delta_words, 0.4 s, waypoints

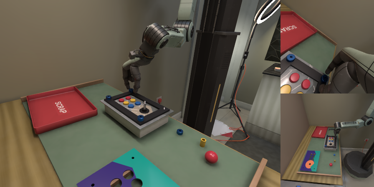R -33 271 666, 0 100 0, -62 0 78, 20, tips 19 29 148, 20 83 150, 8 53 90, -13 48 80. Base. Camera 1166, 1 41 91, 100 -3 0

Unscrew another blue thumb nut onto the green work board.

R down 3 tipaway 0 close 1t500500500i500499500m500500500r500500501 B500500500
